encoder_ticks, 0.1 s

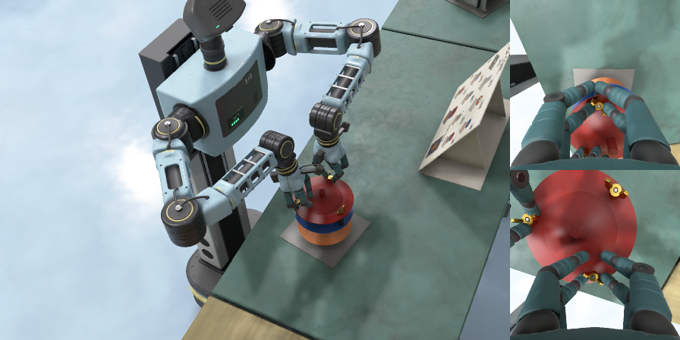R joints 90 50 -89 134 -101 84 -33, 376 -107 971, 21 10 -97, 46 -89 0, 15, tips 19 -15 131, 19 16 131, -19 16 131, -19 -18 131. L joints 97 22 -96 108 -85 88 80, 390 22 967, 1 5 -100, 100 -9 0, 0, tips 18 6 130, 19 -7 131, -19 -7 130, -19 19 132. Torso joints 692. Base. Camera 1009 -953 2292, -46 49 -74, 81 57 -13
3069,2621,1041,3576,903,3001,1674,15,19,-15,131,19,16,131,-19,16,131,-19,-18,131,3153,2295,960,3273,1077,3051,2963,0,18,6,130,19,-7,131,-19,-7,130,-19,19,132,692,0,0,2048

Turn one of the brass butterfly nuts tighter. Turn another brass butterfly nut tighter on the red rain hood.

3069,2589,1038,3562,887,3051,1904,8,19,-12,131,19,12,131,-19,15,131,-19,-17,131,3153,2294,960,3272,1077,3051,2960,0,18,5,129,19,-3,129,-19,-5,129,-19,10,129,692,0,0,2048
